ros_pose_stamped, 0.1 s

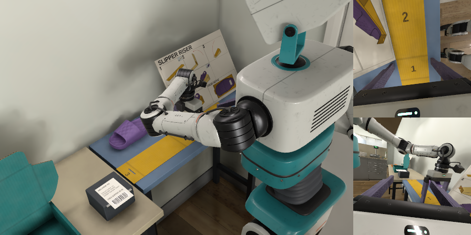R 325 -46 148, 31 95 0, 95 -31 0, 128. L 494 17 19, 0 0 -100, -100 -6 0, 128. Base. Camera -398 766 964, 63 -49 -60, -65 -76 -6
right_pose: {position: {x: 0.3249, y: -0.0456, z: 0.1484}, orientation: {x: -0.571, y: -0.416, z: -0.573, w: 0.416}}
right_gripper: {position: 0.1280}
left_pose: {position: {x: 0.4939, y: 0.0171, z: 0.0187}, orientation: {x: -0.730, y: 0.684, z: 0.000, w: 0.001}}
left_gripper: {position: 0.1280}
base: {forward: 0.0000, left: 0.0000, turn_left: 0.000}

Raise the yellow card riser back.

right_pose: {position: {x: 0.3248, y: -0.0456, z: 0.1485}, orientation: {x: -0.571, y: -0.416, z: -0.573, w: 0.416}}
left_pose: {position: {x: 0.4939, y: 0.0171, z: 0.0117}, orientation: {x: -0.730, y: 0.684, z: -0.001, w: 0.001}}
base: {forward: -0.0001, left: 0.0000, turn_left: 0.000}
